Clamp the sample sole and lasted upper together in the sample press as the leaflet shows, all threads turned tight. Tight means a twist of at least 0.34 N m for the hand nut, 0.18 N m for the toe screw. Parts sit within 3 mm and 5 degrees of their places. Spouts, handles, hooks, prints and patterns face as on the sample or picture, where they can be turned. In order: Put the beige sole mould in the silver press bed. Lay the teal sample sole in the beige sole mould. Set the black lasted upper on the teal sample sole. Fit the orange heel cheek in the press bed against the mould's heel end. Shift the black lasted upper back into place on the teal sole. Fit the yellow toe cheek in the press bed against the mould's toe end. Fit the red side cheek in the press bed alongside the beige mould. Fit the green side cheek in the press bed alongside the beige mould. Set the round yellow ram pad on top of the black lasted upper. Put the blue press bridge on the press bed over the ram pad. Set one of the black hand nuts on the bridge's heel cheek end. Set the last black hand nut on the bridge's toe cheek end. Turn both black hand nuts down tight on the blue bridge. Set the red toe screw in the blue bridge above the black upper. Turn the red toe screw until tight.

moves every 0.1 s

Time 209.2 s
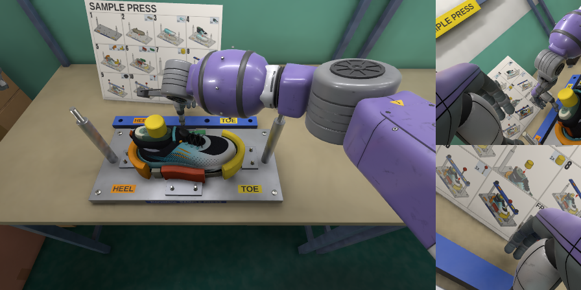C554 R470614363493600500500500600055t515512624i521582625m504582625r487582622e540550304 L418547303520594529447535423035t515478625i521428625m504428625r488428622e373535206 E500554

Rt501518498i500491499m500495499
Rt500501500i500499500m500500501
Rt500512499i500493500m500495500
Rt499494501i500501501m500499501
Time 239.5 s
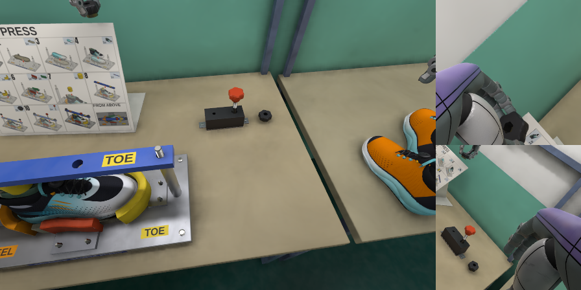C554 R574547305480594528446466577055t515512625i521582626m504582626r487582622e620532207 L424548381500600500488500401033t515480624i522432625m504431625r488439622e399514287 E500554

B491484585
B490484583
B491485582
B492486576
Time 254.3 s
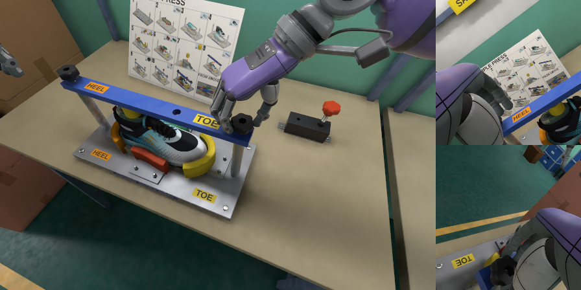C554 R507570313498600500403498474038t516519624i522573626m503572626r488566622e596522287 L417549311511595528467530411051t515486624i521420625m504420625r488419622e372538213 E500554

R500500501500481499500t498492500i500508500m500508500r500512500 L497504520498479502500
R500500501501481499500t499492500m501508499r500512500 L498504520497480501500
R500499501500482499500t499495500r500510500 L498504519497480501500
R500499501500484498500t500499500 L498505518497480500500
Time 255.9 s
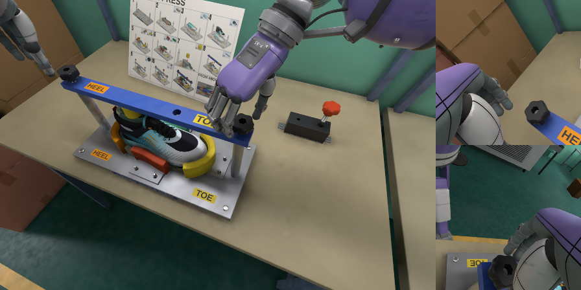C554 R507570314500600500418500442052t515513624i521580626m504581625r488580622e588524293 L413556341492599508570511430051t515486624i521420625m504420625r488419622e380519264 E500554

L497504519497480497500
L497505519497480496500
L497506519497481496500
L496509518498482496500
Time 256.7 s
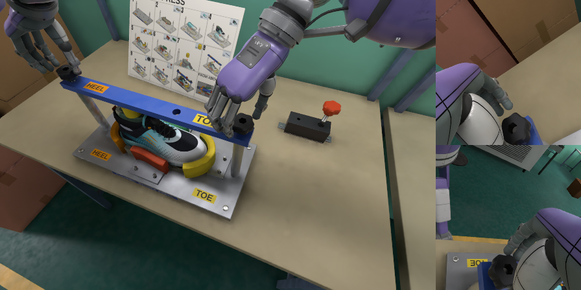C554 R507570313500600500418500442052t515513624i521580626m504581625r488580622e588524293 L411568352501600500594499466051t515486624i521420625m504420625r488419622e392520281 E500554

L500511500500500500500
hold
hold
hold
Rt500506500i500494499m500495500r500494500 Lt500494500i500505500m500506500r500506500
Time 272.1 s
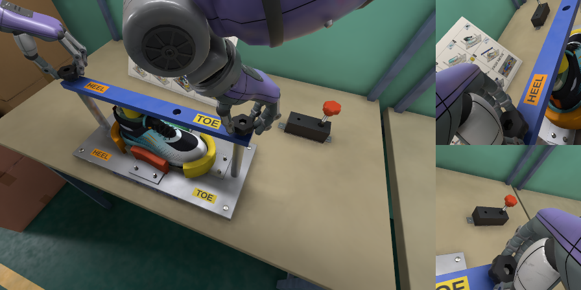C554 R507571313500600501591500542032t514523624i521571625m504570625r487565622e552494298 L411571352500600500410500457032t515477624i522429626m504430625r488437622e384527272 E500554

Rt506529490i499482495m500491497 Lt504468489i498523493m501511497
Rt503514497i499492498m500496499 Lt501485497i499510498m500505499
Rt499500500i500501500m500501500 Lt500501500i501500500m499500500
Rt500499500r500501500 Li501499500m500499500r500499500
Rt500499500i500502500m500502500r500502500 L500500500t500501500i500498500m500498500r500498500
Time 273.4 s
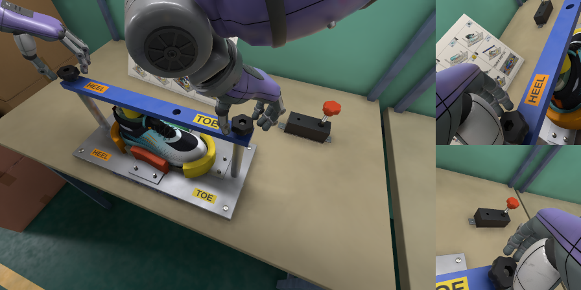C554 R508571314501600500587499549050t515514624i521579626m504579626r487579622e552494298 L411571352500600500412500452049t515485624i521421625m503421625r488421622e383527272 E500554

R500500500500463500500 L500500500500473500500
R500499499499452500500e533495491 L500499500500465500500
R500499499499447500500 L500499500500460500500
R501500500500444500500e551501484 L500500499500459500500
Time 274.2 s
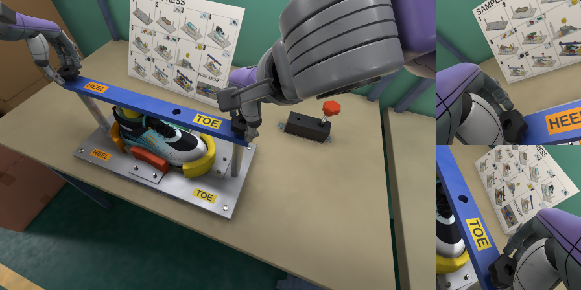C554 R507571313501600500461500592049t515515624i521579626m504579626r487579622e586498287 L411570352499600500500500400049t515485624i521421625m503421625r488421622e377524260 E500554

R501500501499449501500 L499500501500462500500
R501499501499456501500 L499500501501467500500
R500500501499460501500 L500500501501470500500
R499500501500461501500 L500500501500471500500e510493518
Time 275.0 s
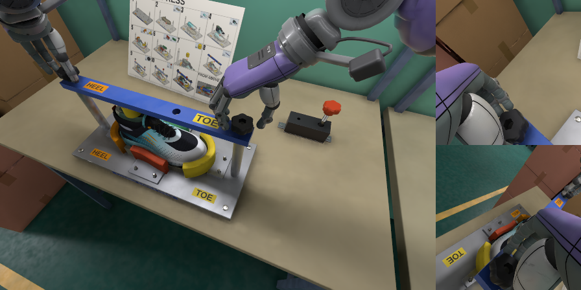C554 R508570314501600501400501495049t515515624i521579626m504579626r487579622e598516284 L411570352500600500579500439049t515485624i521421625m503421625r488421622e385520273 E500554

R499499500500452500500 L500499501500466500500
R499500500499463501500 L500502500500474500500
R499500500500479500500 L500500499500485500500
R500500499500492500500
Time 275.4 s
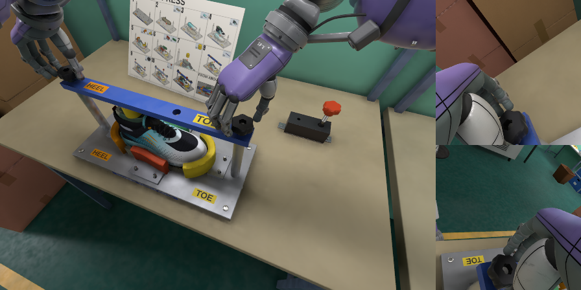C554 R507571313500600500412500453049t515515624i521579626m504579626r487579622e591522291 L411570352500600500594500466049t515485624i521421625m503421625r488421622e391520281 E500554

hold
R500500500
R500501501t500503500i500497500m500496500r500497500 Lt500497500i500503500m501502500r500503500
Rt500508500i500491500m500491500r500491500 L500501501t500491500i500508500m501508500r500509500
R500502500500502499500t500512500i500488500m500487500r500488500 L500501501499501500500t500488500i500512500m500512500r500513500
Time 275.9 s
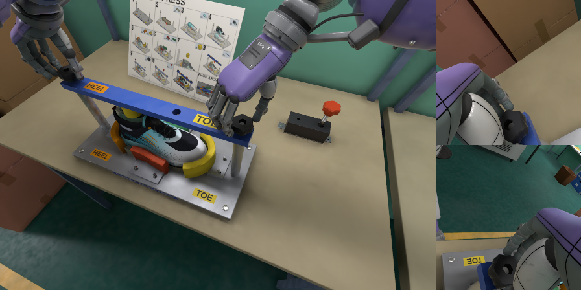C554 R507571314500600500412500453042t515518624i521575626m504575626r487575622e591522291 L411571352500600500594500466043t515482625i521425625m504424625r488425622e391520281 E500554

R500502500500513499500t500511500i500489500m500494500r500493500 L500500501499509500500t500489500i500511500m500512500r500506499e496496496
R500501501500526500500t500504499i500495499m501498499r500495500 L500500501500519500500t501490498i500505499m500500499
R501501501501540500500t502522494i499487496m501494497 L501500500500530500500t503473491i499512496m501503497
R501501501501548500500t504536486i499479493m501489496e521481477 L501500500500535500500t505459483i499521493m501508496
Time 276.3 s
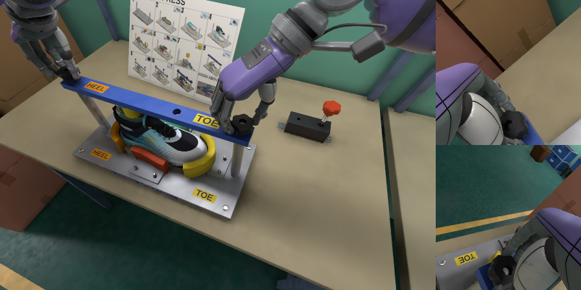C554 R507571314501600500402501483033t514522624i522571626m504570625r487566622e595520287 L411571352500600499584500445034t515477625i521428626m504428625r488431621e388519277 E500554

R501500500501549500500t505540483i498475491m500487495e515472479 L500500501500536499500t504460483i499523492m500511496
R500500500500544501500t505541483i498473491m500485495r500499500 L499499501501532499500t505460482i499527491m500514496r500502500
R500500500500542501500t506540483i498472491r500497500 L499499502501531499500r500503500
R500501500500542500500e497491500 L499499502500531500500
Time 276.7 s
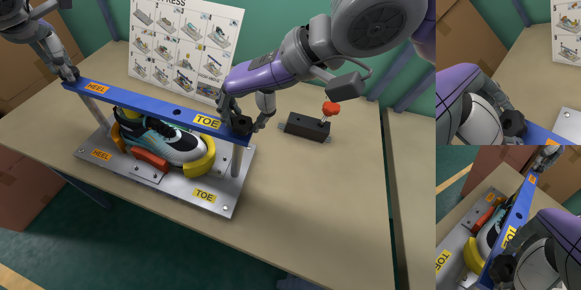C554 R508571314501600500411501545031t514524624i521572626m503570625r487565622e599511281 L411571352500600500549500413032t515476624i520428625m503429625r488433621e381522268 E500554

R499500501500543500500t506539483 L499499502500531500500
R499500501500547500500t506538484i499473491m501486495 L499499502500534499500
R499500501500551500500t505536485i499474491 L500499501500537499500
R499500502500554500500t505535486i500475492m501488496 L500499501500540499500
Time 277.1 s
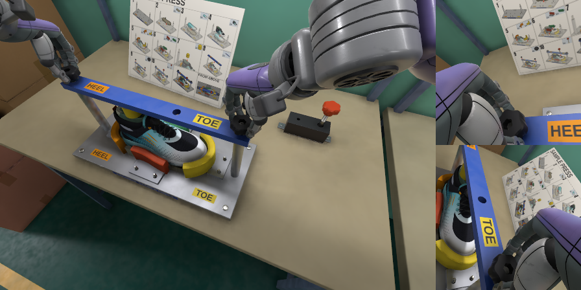C554 R507571313501600499455501589031t515524624i520572626m503569625r487563622e593508286 L411571352500600499504499400032t515476624i520428625m503429625r488434621e377524261 E500554

R500500502501556500500t504533487i500476492e449485529 L500499502500541499500t503460483e499501497
R500500502501556500500t504533488i499478493m501489496 L500499502500540500500
R500500502501557499500e442489524 L500499502500541500500
R500500501500556499500e443486516 L500499502500541499500t503461484i500525492
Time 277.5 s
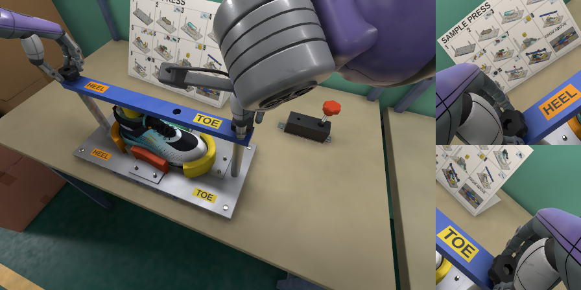C554 R507571314500600500531500595031t514523624i521571625m503569625r487563622e572503297 L411571352499600499449499414032t515476624i520428625m503429625r488434621e378525262 E500554

R500500501500556499500t505535487i499478493e446477507 L500499502500541499500
R500500501500552499500e453475500 L501499502500538500500t502462484m501511496
R500500502500542499500e466485499 L501499501500531500500
R501500501500529500500 L501499501500521500500t502463485i499524492
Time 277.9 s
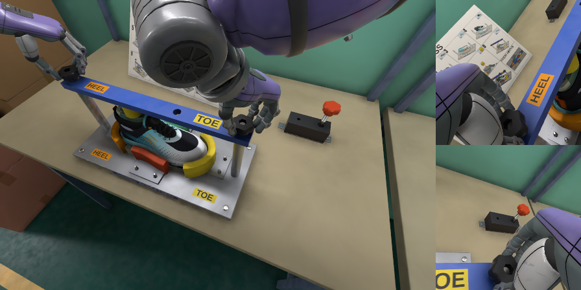C554 R507571314500600500585500553031t514523624i521571625m503569625r487563622e554495298 L411571352500600500414500450032t515476624i521428625m503429625r488434621e382526271 E500554

hold
R501500501
hold
Rt506533489 Lt502465487i500524493m501511497
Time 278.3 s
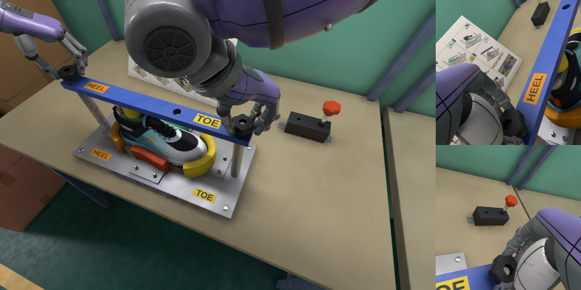C554 R507571313500600501590500543031t514523624i521571625m503569625r487563622e553495299 L411571352500600500410500457032t515476624i521428625m503429625r488434621e384526272 E500554

Rt503517496i500489498m501495499 Lt501482496i500512498m501505499
Rt500500499i500501500m500500501 Lt500501500i499500500m499500500
Rt500499500m500501500r500501500 Li499499500m500499500r500499500
Rt500499500i500502500m500502500r500502500 Lt500500499i499498500m500498500r500498500
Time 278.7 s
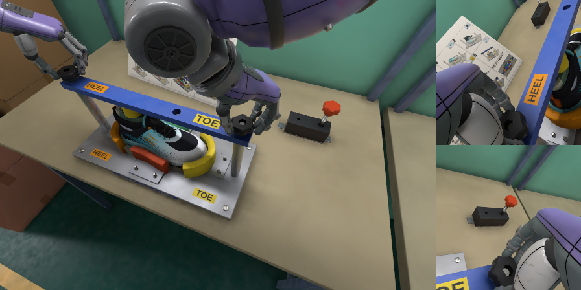C554 R507571314500600501590500543036t513520624i521572626m503570626r487563622e553495298 L411571352500600500410500457037t515479625i521427626m503428625r488433621e384526272 E500554

Ri500502500m500503499r500503500 Lt500500499i500498500m500497500r500497500
Rt500499500i500504500m500504500r500504500 Lt500502500i500496500m500496500r500496500
Rt501493500i500508500m500508500r500511500 Lt500509500i500492500m500492500r500490500
Rt502493500i500505500m501506500r500512500 Li500495500m500495500r500491500
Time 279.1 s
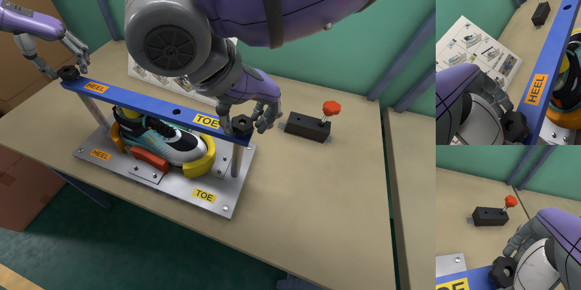C554 R507571314500600500590500543047t514516624i521578626m503576626r487572622e552495298 L411570353500600500410500457048t515484624i521421626m503421625r488426621e384526272 E500554

Rt502496500r500510500 Lt500504500i500499500m500499500r500493500
Rt501500500 Lt500499500
R500500500500493500500t500502500 L500500500500495500500
R500500500500480500500 L500500500500485500500
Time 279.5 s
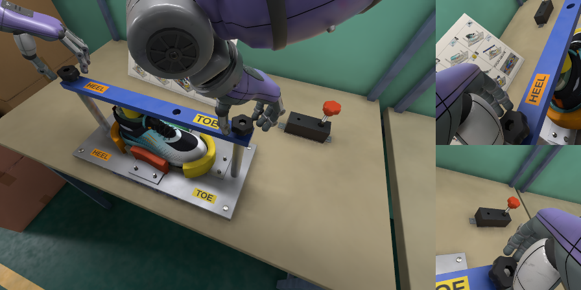C554 R507571314500600500587500549049t515514624i521579626m504578625r487579622e553495298 L411571353500600500412500452049t515486624i521421626m503422625r488421621e383526272 E500554

R500499500500466500500e519494494 L500500500500474500500
R500499500500454500500 L500500499500466500500
R501500499500447500500e540497488 L501500499500461500500
R501500499500446500500 L501500500500460500500m501500500
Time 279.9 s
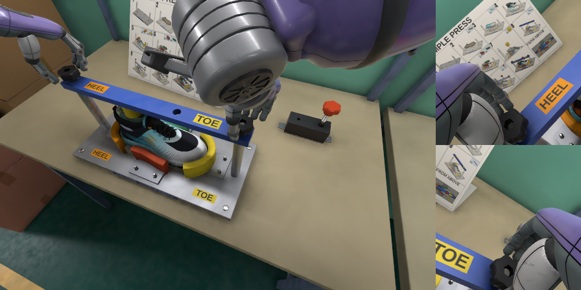C554 R507571314500600500540500592049t515515624i521579626m504578625r487579622e564494295 L411571353499600499444499417049t515485624i521421626m503422625r488421621e378525264 E500554

R500500500500447500500 L501499500500459500500
R500500500499446500500e555513479 L500500500500458500500
R501501500499445500500 L500500500500458500500
R501500500500445500500e549515473 L500500501501459500500e504493506
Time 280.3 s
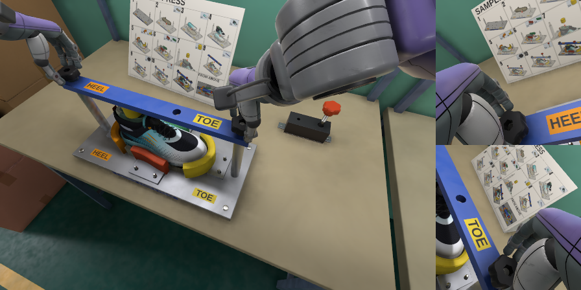C554 R507571313501600500465501594049t515515624i521579626m504578625r487579622e585498287 L411571352500600499499499400049t515485624i521421626m504422625r488421621e377524260 E500554

R501501500500450500500 L500500501501462500500
R500500501499456501500 L500499501501466500500
R500500501499459501500 L500500500500468500500
R500499502500460501500 L500500500500470500500
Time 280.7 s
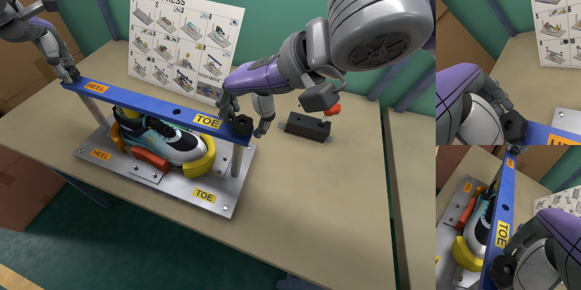C554 R507571313501600500416501555049t515515624i521579626m504578625r487579622e597503280 L411571352500600500545500411049t515485624i521421626m504422625r488421621e380521265 E500554

R500499502500461500500e507524504 L500500501500471500500e512493520
R500500501500460500500e503540512 L500500501500470500500
R501501500499454500500e498544517 L500500501499466500500
R501501500500451500500 L501501500499463500500
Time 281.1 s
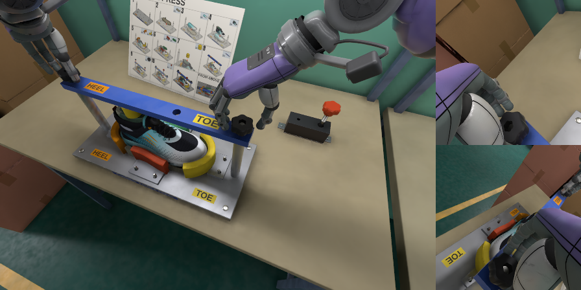C554 R508571314501600500400501499049t515515624i521579626m504578625r487579622e598516284 L411570353500600499579500439049t515485624i521421626m504422625r488421621e385519274 E500554

R499500500500455501500 L500501500500467500500
R499499500500464500500 L500499500500474501500
R499500500500480500500 L500500499500486501500
L501500500500495500500
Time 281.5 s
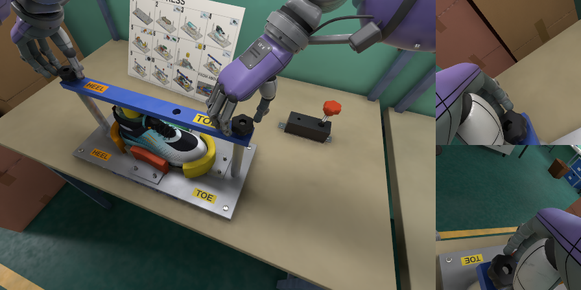C554 R507571314500600500409500458049t515515624i521579626m504578625r487579622e592522291 L411570352500600500594500466049t515485624i521421626m504422625r488421621e392518281 E500554

R500500500500499500500 L500500500
hold
R500501500
hold
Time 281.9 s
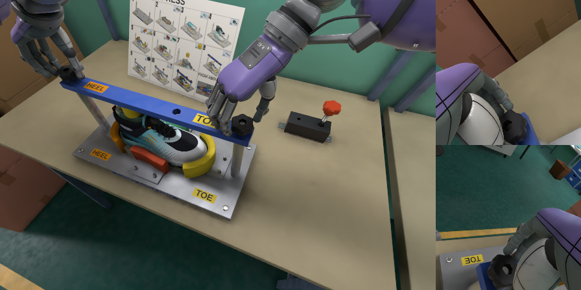C554 R507571314500600500409500458049t515515624i521579626m504578625r487579622e591522291 L411570352500600500594500466049t515485624i521421626m504422625r488421621e392519281 E500554

hold
R501500500
hold
hold
R500501500t500501500i500499500m500499500r500499500 Lt500499500i500501500
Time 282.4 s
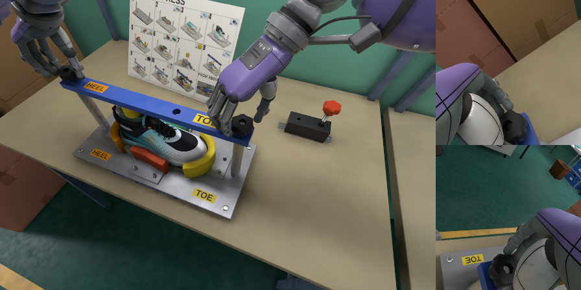C554 R507571314500600500409500458049t515515624i521579626m504578625r487579622e592522291 L411570352500600500594500466049t515485624i521421626m504422625r488421621e392519281 E500554

Rt500506500i500494500m500494500r500493500 L500500499t500494500i500507500m500506500r500506500
R499500499500502500500t500512500i500488500m500488500r500488500 L499500499500501500500t500488500i500512500m500512500r500511500
R499499499500513500500t500512500i500487500m500488500r500488500 L499500499500509500500t500488500i500513500m500512500r500512500e493498493
R500499500501526500500t500509500i500499500m500494500r500494499 L500500500500519500500t500494500i500502499m500501500r500504500
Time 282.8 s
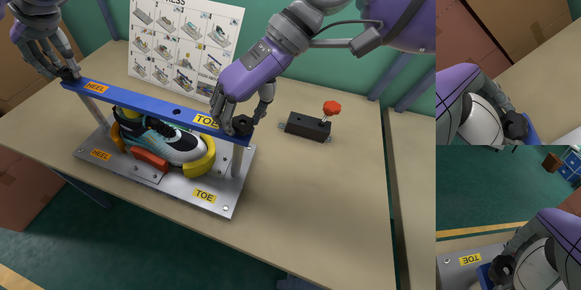C554 R507571313500600500405500468034t514521625i521571627m504570626r487567622e593522290 L410571352500600500591500459035t515480625i521429627m504430626r488432621e391519280 E500554

R501500500501538500500t502515496i499491497m500497498r500497499e521486480 L501500500500529500500t501485496i500509497m500502498r500503500
R501500500500547500500t504530490i499482494m500493496e517477479 L501501500500535500500t502469489i500518494m500507496
R500500500500548501500t505540482i499474491m501488494 L500500500500536500500t504459483i499526491m500513495
R499499500500544501500t505539483i499473491m501487495 L499500500500533500500
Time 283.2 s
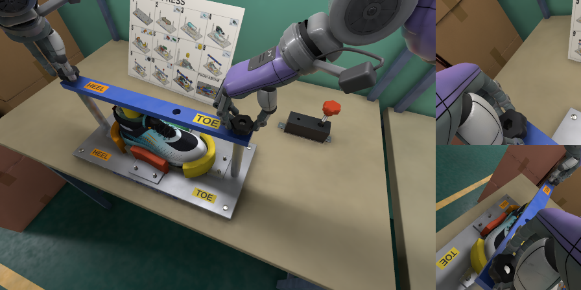C554 R508571314501600500404500530031t514524624i521572626m504570625r487565621e599514283 L411571352499600500562500422032t515476624i521429625m504429625r488434621e384520272 E500554

R499499500500543501500t505540482i499472490m501485495r500498500 L499499501500533499500t505460483i499528490m501515495r500502500e486503478
R499499500500544500500e494494504 L499499500500532499500
R499499500500546500500 L499500500500534499500m501514496
R499499501500549500500t507539483i498472491 L500500501500536500500
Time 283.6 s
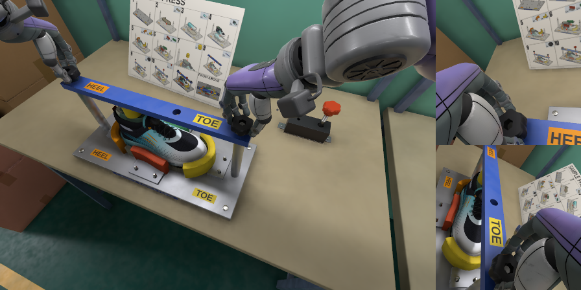C554 R508572313500600500439500579031t513525624i523571625m504570625r487563621e598511283 L411571352500600499520499402032t515476624i522429625m504429625r488436621e379522263 E500554

R499499501500552500500t507537485i497474492m500486496e464484525 L500500500500539500500
R499499501501555500500t507535486i497475492m500487496 L500500500500541499500
R499499501501556499500t507534487i498476493m500488496 L500500500500541499500t504462484i498527491m501513495
R499499501500556499500t505532488i499478493m501489496e441488527 L500500501500541500500t504463485i498526491
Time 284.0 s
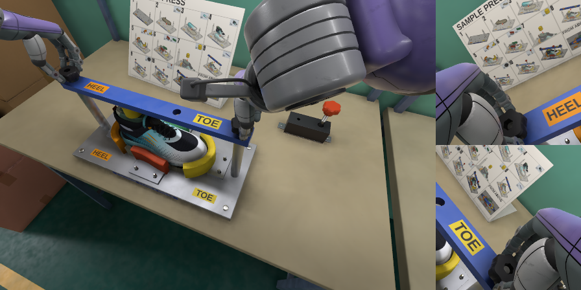C554 R507572313500600500510500599031t514524624i522571626m504569626r487563621e581506294 L411571352500600499465500406032t515476624i521429625m504429625r488436621e377524260 E500554

R500499501500555499500t505530490i499479494m501490497 L500500501500540500500t504464486i498526492m501513496
R500499501500556499500t505529490i499480494e445480512 L500499500500542500500i499525492m500512496e509501518
R500499501500555499500t505528491m500491497e448469502 L500499500500541500500t504464486
R500499501500548499500i499481495e457474498 L501499500500537500500t503465486
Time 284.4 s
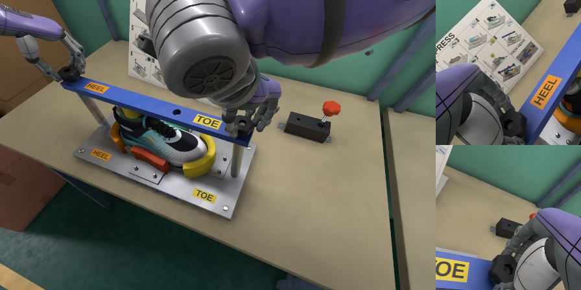C554 R507572313500600500576500566032t514523624i522570626m504569626r487563621e560498298 L411571352500600500421500439032t516476624i521429626m503430625r488436621e380525266 E500554

R500499501500538499500t505530491 L501499500500528500500
R500499501500523499500t506533489i498479494m501490497 L501499500500517500500t503466487i499525492
R500499501500510499500t506534487i498479493m501490496 L501499500500507500500
hold
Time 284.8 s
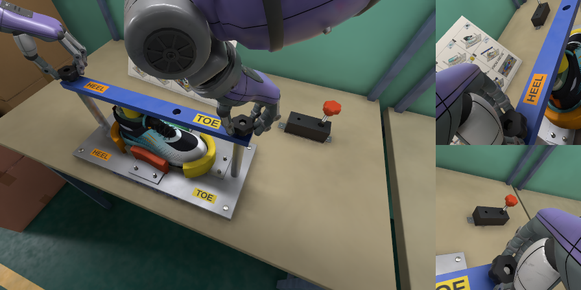C554 R507571313500600501591500542032t514523624i521570626m504569625r487563621e553496299 L411571352500600500410500457032t516477624i520429626m503430625r488436621e384526272 E500554

hold
Rt506529491i500482495m500491497 Lt502472491i500520495m501509497
Rt502511498i500493499m500497499 Lt500489498i500508499m501504499
Rt500499500i500501500m500501500 Lt500501500i500499500m500499500
R500499501499500500500t500499500r500502500 L500500500t500501500m500499500r500498500
Rt500499500i500502500m501502500r500503500 Lt500501500i500498500m500498500r500497500
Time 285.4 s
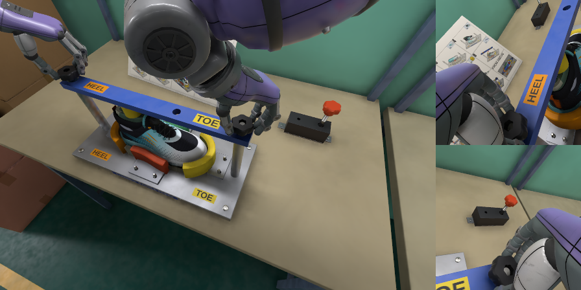C554 R507571313500600501591500542036t513520624i521572626m503570626r487564621e553496299 L411571352500600500410500457037t515479625i520427626m503428626r488435621e384526272 E500554

Rt501499500i500502500m500503500r500503500 Lt500501500i500498500m500498500r500497500
Rt501496500i500505500m500505500r500506500 Lt500504500i500495500m500495500r500494500
Rt502493500i500507500m500508500r500512500 Lt500508499i500493499m500492499r500488500
Rt501495500i500504500m500506500r500511500 Lt500505500i500496500m501495500
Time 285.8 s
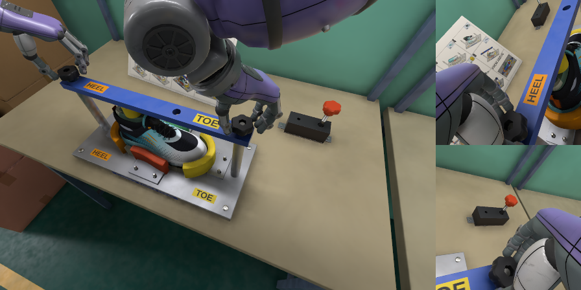C554 R507571314500600500591500542045t514516624i521577626m503576626r487571621e553496299 L411571352500600500410500457046t515483624i520422626m503423625r488428621e384526272 E500554

Rt501498500 Lt500502500i501499500m501498500
R500500499500499500500t500501500r500503500 L500500500500499500500
R500500499500489500500 L500500500500491500500t500499500m500501500
R500500500500476500500t500501500 L500500500500482500500
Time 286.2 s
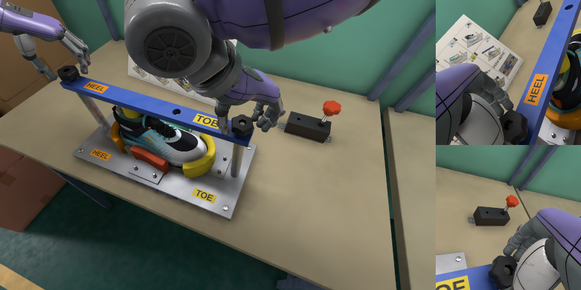C554 R507571313500600500588500547049t515515624i521578626m504579626r487579621e553496298 L411571352500600499412500453050t515486624i521421626m504421625r488421621e383526271 E500554

R501500500500463500500e522495494 L500500500500472501500
R501500500500453500500 L500500500500464501500
R501499500500449500500 L500499500501460500500
R500500499500448500500e547504486 L501500499500460500500e492494482
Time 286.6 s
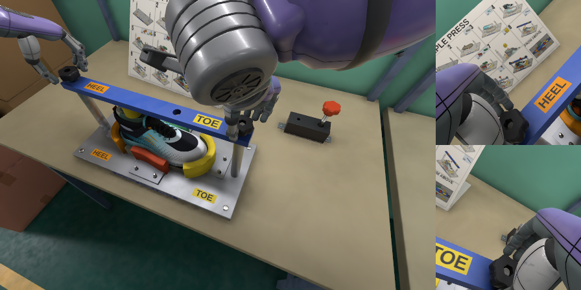C554 R507571314500600500545500589049t515515624i521578626m504579626r487579621e566496296 L410571352499600499442499418049t515485624i521421626m504422625r488421621e378525263 E500554

R500500500500448500500 L501499500500459499500
R500500500500447500500e554512478 L500499500500459500500
R501500500499446500500 L500500501500458500500
R501500500500447500500e547514473 L500500501500459500500
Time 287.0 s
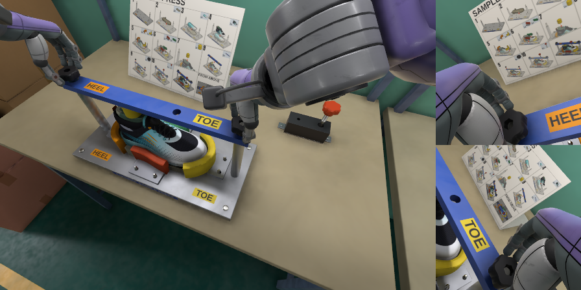C554 R507571313501600500472500596049t515515624i521578626m504579626r487579621e586500288 L411571352500600499496499400049t515485624i521421626m504422625r488421621e377523260 E500554

R500500501500452501500 L500500501501462500500
R500500501499456501500 L500500500501465500500
R500500501499459500500e512506491 L500500500500467500500e511491518
R500499501500460501500 L500500501500469500500
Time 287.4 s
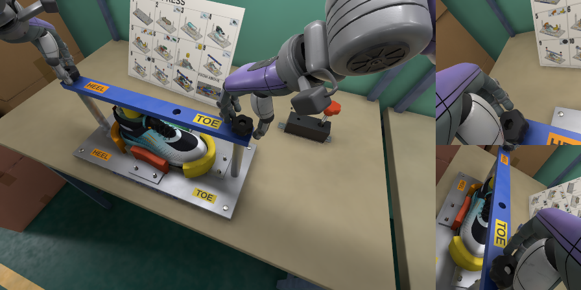C554 R507572313501600500420501560049t515515624i521578626m504579626r487579621e597504281 L411571352500600500545500411049t515485624i521421626m504422625r488421621e380521266 E500554

R500499501500462501500e507524503 L500500501500471500500
R500501501500460500500e505543511 L500502500499469500500
R500501501500455500500e497546517 L500500500500466500500e510498515
R501500501500455500500 L500499501500466501500e521493524
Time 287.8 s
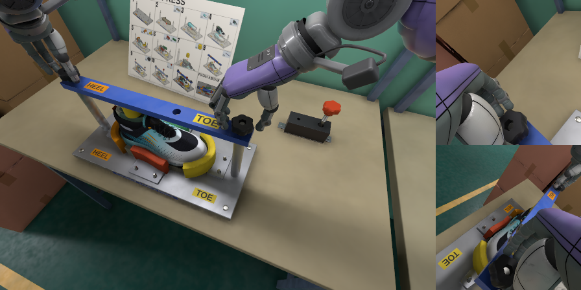C554 R507571314501600500400501507049t515515624i521578626m504579626r487579621e598517284 L410571352501600500579500439049t515485624i521421626m504422625r488421621e386519275 E500554

R500500500500461500500 L500500500499470501500
R499500499500470500500 L501499500499477501500
R499500499500485500500 L500500500500489500500
L500500500
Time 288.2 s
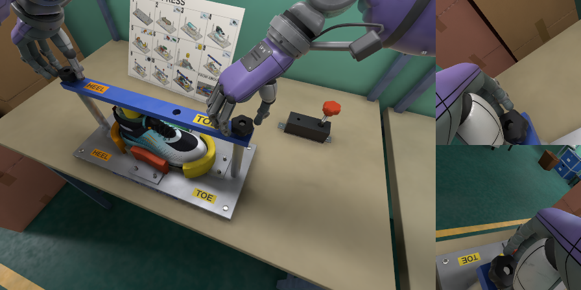C554 R507571313500600500406500466049t515515624i521578626m504579626r487579621e593522289 L411571352500600500594500467049t515485624i521421626m504422625r488421621e392518281 E500554

hold
hold
R501500501t500505500i500494500m500494500r500495500 Lt500495500i500505500m500505500r500505500
R501500501500502500500t500511500i500488500m500489500r500490500 L500501500500502500500t500489500i500511500m500511500r500510500
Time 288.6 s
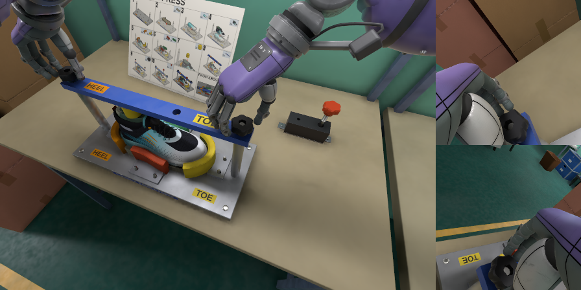C554 R507571313500600500406500466046t515516624i521577626m504578626r487578621e593522290 L411571352500600500594500467047t515484624i521422626m504423625r488422621e392518281 E500554

R501500501500513500500t500512500i500487500m500487500r500488500 L501501500500510500500t500488500i500513500m500512500r500512500
R500500500500525500500t500510500i500498499m500494499r500495500 L500500500500520500500t500490500i500506500m500505500r500506500
R501501500500537500500t501507499i500491498r500495500 L500500500500529499500t500493498i500506498r500504500
R501501500500544500500t503523493i499483495m501494497r500495500e515480481 L501501500500534499500t502476493i499515496m501506497e480503476
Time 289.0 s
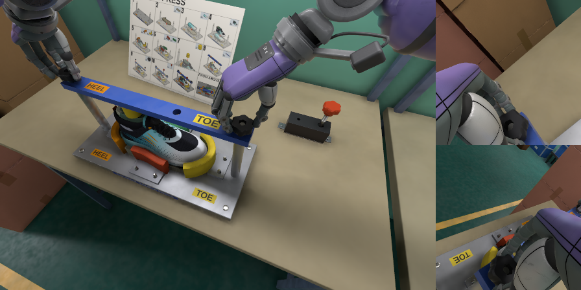C554 R507571314501600500400501496034t514522625i521572626m503570626r487568621e597520286 L411571352500600500584500445035t515479625i521428626m504429626r488433621e388519277 E500554

R500500500501546500500t504532488i499476493m501490496 L501501500500535500500t503462485i499524492m501512495
R500500500501544501500t504536486i499474492m501488496 L500500500500534500500t504459483i499526491m501513495
R500500500500544501500t505539484i498472491m501488496 L500500500500534500500t504458482i499528490m501515495r500502500
R500500500500545501500t505540483i498471490m501487496 L500500500500535499500t505459482r500503500
